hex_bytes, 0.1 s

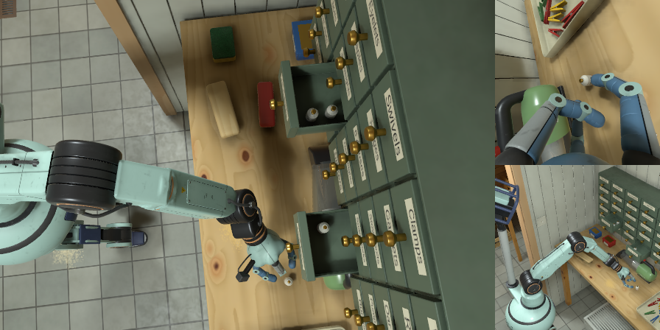R 90 1065 -68, 47 64 -61, -32 77 55, 46, tips 0 28 102, 28 16 147, -28 16 147. Camera 1128, 0 98 19, 100 0 0

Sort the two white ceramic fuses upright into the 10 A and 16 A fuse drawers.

7FE81285E800800800AD5800800800800800800800800800
